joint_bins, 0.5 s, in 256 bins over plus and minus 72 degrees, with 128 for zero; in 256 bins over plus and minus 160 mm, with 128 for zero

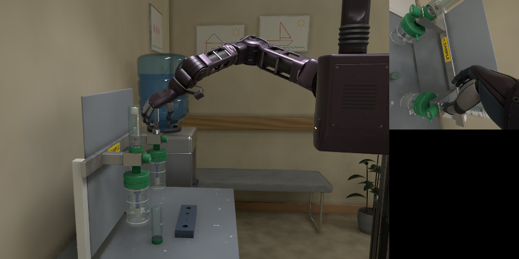R joints 117 34 -119 103 66 -51 33, 581 -97 369, 27 -33 -90, 77 64 0, 46, tips 13 10 104, 17 69 105, 3 70 105, -10 68 102, -24 69 92. Torso joints 742. Base. Camera 201 869 519, 26 -95 -16, -97 -26 0

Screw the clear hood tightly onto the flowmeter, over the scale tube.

101 115 125 128 90 125 161 121 128 128 128 129 128 128 128 128 128 128 128 128 128 128 128 128 128 128 128
